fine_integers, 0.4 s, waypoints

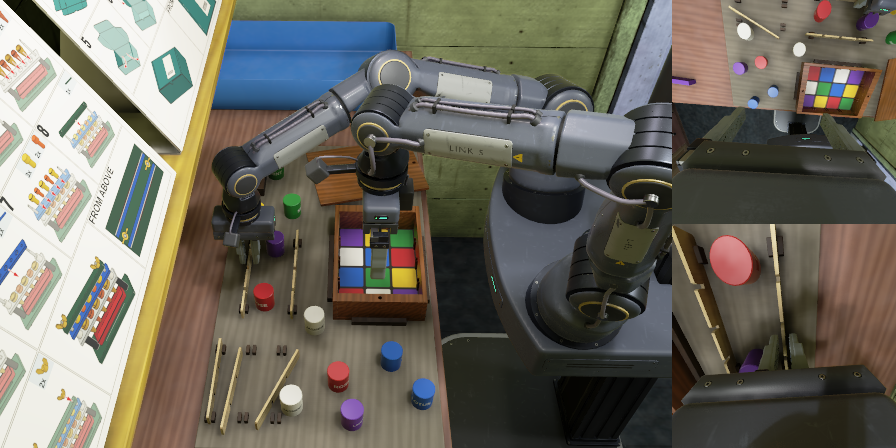R 643 -5 42, 0 0 -100, 100 1 0, 15. L 409 177 303, 0 0 -100, 0 -100 0, 110. Base. Camera 453 840 1050, 2 -68 -73, -100 -2 0
64279,-535,4209,-22099,-22241,-4,1457,40888,17714,30326,31412,0,-30,11000,0,0,0

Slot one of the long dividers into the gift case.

64277,-587,4224,-22140,-22282,-84,0,40880,17705,30330,31417,1,-15,11000,3,-6,-2
